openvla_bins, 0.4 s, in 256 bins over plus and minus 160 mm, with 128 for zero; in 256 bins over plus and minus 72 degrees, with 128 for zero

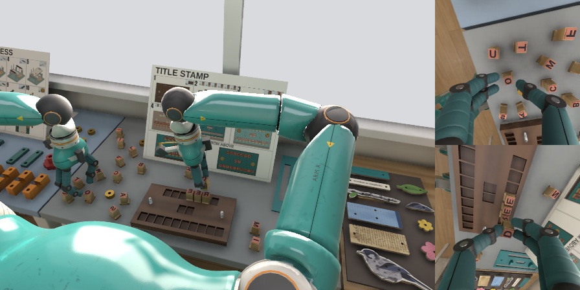R -42 88 764, 16 73 67, -8 -67 74, 13, tips 0 -16 145, 12 14 146, -12 15 147. L -365 107 801, -2 78 63, 48 -54 69, 28, tips 0 23 145, 12 -22 146, -12 -22 147. Base. Camera 1451, 1 -78 -63

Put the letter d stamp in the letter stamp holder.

79 142 147 131 132 119 0 128 129 128 128 127 127 128 127 128 128 128 128 128 128 128 57 128 128 128 128 128 128 128 128 128 128 128 128
